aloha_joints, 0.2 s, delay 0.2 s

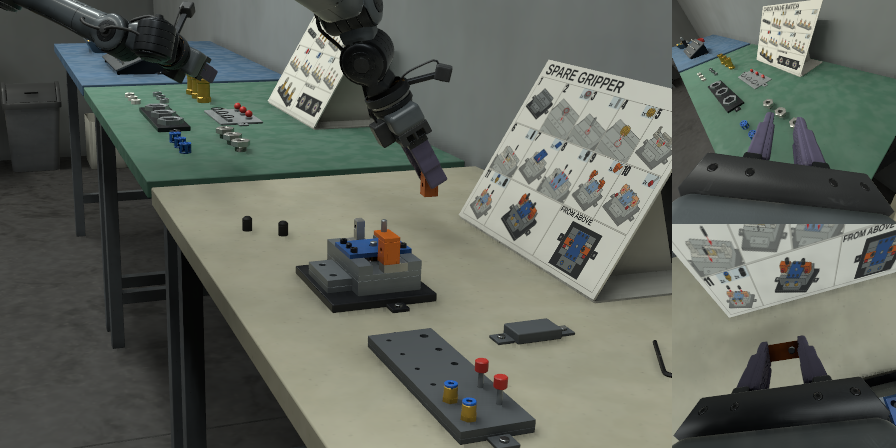R joints 98 19 -120 69 -51 -10 -31, 712 -170 111, 50 -5 -86, -11 -99 0, 38. L joints 49 76 -77 124 18 -95 -108, 496 476 190, 57 72 -38, 66 -69 -32, 29. Torso joints 437. Base. Camera 91 -1489 455, 32 90 -28, 94 -33 2
[0.852, 1.332, -1.339, 2.172, 0.310, -1.652, -1.885, 0.31, 1.714, 0.327, -2.090, 1.213, -0.894, -0.167, -0.539, 0.41, 0.437, 0.000, 0.000, 0.000]

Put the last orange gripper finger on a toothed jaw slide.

[0.852, 1.331, -1.339, 2.172, 0.308, -1.653, -1.884, 0.31, 1.821, 0.626, -2.100, 1.648, -0.919, -0.288, -0.536, 0.30, 0.437, 0.000, 0.000, 0.000]
